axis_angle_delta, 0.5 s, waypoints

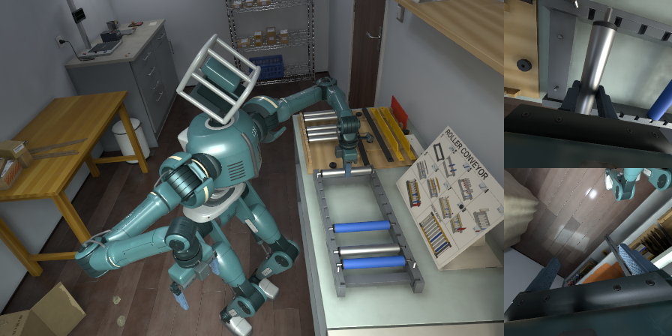R 279 -420 202, 0 0 -100, 0 100 0, 110. L 364 297 120, 0 1 -100, 59 -81 -1, 31. Base. Camera 770 -695 972, -53 59 -61, 79 60 -12

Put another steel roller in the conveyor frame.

right position: 0.0 0.0 0.0; rotation: 0.98 0.18 0.07 0.1
left position: 9.1 -11.6 0.1; rotation: -0.51 -0.85 -0.16 0.4; gripper: 0.0
base: 0.0 0.0 0.0
